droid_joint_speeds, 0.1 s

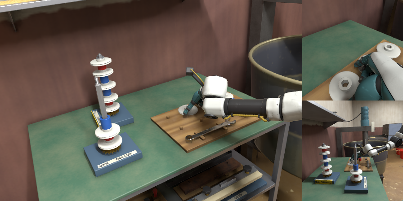R joints 18 17 59 -32 -49 122, 552 -486 41, 61 -5 -79, -7 -100 0, 65, tips 15 -7 124, 15 102 125, 6 43 74, -10 41 66, -21 39 60. Torso joints 412. Base. Camera 244 372 544, 44 -77 -46, -89 -45 -10

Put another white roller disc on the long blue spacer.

[0.18, -0.04, -0.42, -0.19, 0.21, 0.18, 0.33, 0.000, 0.000, 0.000, 0.000, 0.000, 0.000, 0.000, 0.000, 0.000, 0.000, 0.000, 0.000, 0.000, 0.000, 0.000, 0.000, 0.000, 0.000, 0.00]
